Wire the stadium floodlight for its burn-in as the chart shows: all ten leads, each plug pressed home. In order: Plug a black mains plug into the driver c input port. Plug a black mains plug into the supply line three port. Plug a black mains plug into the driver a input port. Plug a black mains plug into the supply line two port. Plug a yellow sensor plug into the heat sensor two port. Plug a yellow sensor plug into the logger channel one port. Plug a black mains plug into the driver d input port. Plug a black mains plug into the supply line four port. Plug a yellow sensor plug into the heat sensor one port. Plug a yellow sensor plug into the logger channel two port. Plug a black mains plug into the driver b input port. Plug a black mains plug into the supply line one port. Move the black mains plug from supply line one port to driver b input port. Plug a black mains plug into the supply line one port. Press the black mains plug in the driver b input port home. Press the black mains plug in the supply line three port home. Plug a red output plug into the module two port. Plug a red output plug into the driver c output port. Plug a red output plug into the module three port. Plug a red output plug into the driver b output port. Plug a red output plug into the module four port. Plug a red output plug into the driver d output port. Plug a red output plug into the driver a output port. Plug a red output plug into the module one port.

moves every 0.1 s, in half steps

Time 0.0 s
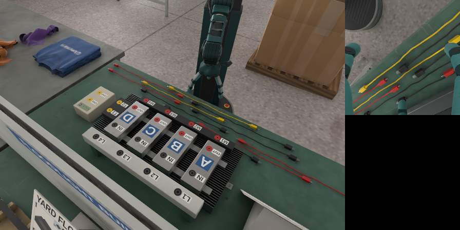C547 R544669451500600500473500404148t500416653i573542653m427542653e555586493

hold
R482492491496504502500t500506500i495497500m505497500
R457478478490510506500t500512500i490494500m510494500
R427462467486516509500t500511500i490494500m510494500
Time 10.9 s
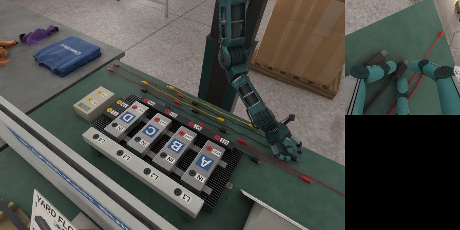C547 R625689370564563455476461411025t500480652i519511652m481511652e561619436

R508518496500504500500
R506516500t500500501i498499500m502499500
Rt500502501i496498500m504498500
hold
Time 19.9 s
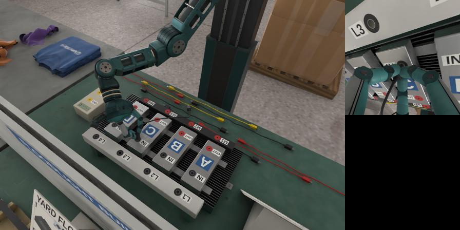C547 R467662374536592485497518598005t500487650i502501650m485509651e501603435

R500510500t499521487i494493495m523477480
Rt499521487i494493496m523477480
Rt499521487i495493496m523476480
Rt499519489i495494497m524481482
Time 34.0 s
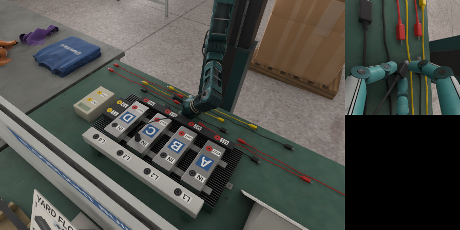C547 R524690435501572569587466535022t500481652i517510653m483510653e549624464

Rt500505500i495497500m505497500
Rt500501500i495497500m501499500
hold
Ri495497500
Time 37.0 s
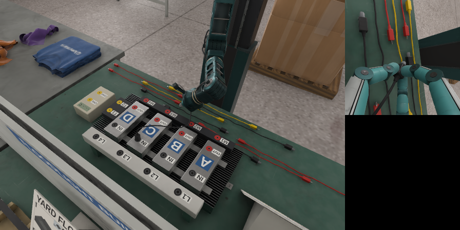C547 R525674431502577563593475528008t500485652i505503649m487507652e549624464

R485418435461520520500t500523487i482490487m528482479
R474424409455512520500m528482479
R466432397455506518500m528482479
R460436392457500516500m527481479
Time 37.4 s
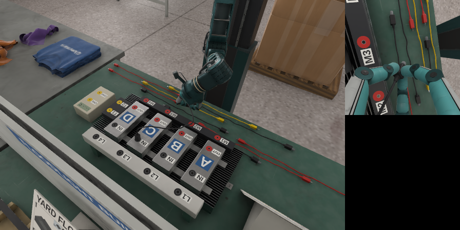C547 R520661414495592540597494525007t500485652i505503649m487507652e549624459

R456436392457498516500m527481478
R454438394457498516500m527481478
R454438396459502516500m527481478
R452440396459508514500t499523487m527481479
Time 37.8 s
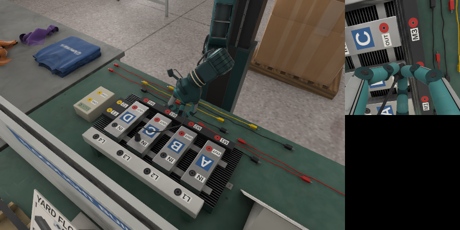C547 R511648391485598511596512524007t500485652i505503649m487507652e547623448

R448446398459516512500t499523487i483490488m527481479
R444458404458530508500t499523487m527480478
R439470414458546502500t499523487m527480478
R441482432462558497500t499523487m527480478
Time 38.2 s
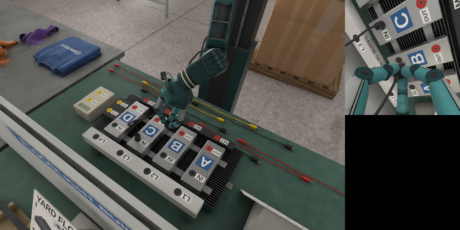C547 R498638368479596484598520493007t500485652i505503649m487507652e542619434

R444492446468564493500t499523486i483491488m527480478
R438492452470566493500t499523486i483491488m527480478
R428490451474566495500t499523487m527480478
R412490452480560499500t499523487i483491489m527480478
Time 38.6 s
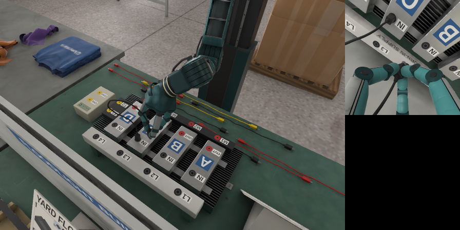C547 R484637358474593476584510446007t500485652i505503649m487507652e535611421

R402498456488550504500t499523487i484491489m527479478
R403516472498536506500t499523486m527479477
R416536491506522504500t499523486m527479477
R436552509510512502500t499523486i484492489m527479477
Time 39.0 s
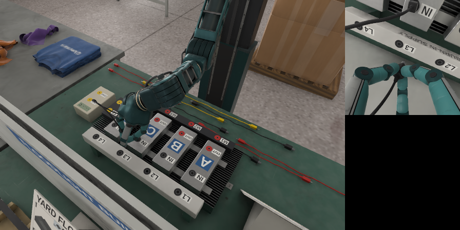C547 R465641353466593483568512428007t500485652i505503650m487507652e525600410

R455558518512506500500t499523486i484492489m527479477
R475556517510502500500t499523486m527479477
R488544510506500500500t499523487i485492490m527479478
R496528506t499523486i485492490m527479477
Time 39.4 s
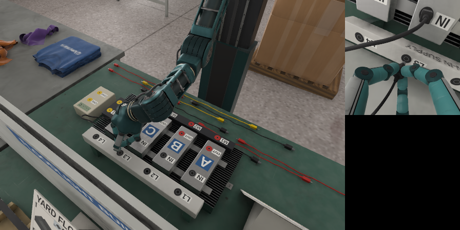C547 R459652356466593490567517427007t500485652i505503650m487507652e521596408

R500510502t499523486i485492490m527479477
Rt499523486i485492490m527479477
Rt499523486i485492490m527479477
Rt499523486i486493490m527479477
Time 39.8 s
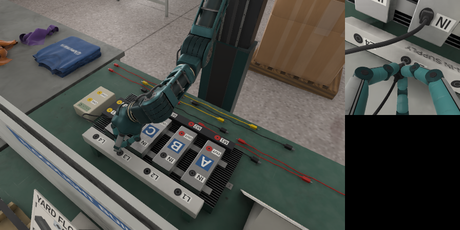C547 R460652356465593489567517428007t500485652i505503650m487507652e521596408

Rt499523486i486493491m527478477
Rt499523486i486493491m527478477
R500504498t499523486i486493491m526478477
R500510498498500498500t499521488i489494494m524479480
R500512496t499517491i495498498m519482485
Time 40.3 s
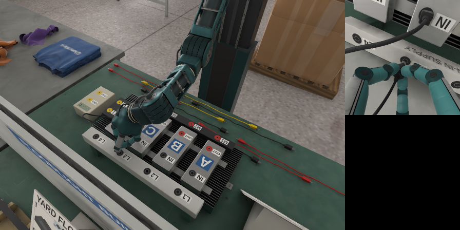C547 R460653356466593489567516428007t500485652i505503650m487507652e521596408

R500512498t499517491i495498498m520481484
R500512498t498518490i494498497m521481483
R500512500t498518490i494498497m521481483
R500510500t498518490m521481483
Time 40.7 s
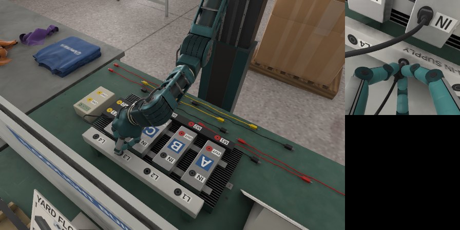C547 R460655355466593489567516427008t500484652i506503650m487507652e521596407

R500510500t498521488i492496496m524479480
Rt498523487i489495494m526478478
Rt498525485i487493492m528477475
Rt498523486i487494492m527477476
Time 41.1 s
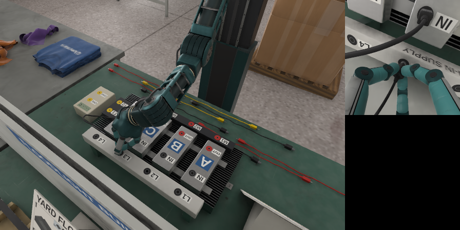C547 R460656355466593489567516427008t500485652i505503650m487507652e520595407

R500508500502500498500t498523486i487494492m526478477
R500510500502500496500t498523486i488494493m526478477
R500510500502500496500t498523486i488494493m526478477
R500512500502500496500t498523486i488494493m526478477
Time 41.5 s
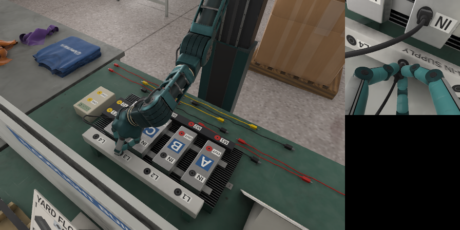C547 R460656355467594489567515427007t500485652i505503650m487507652e520594407

R500514500502500496500t498523486i488494493m526478477
Rt498523486i489495493m526477477
Rt498523486i489495494m526477477
Rt498523486i489495494m526477477
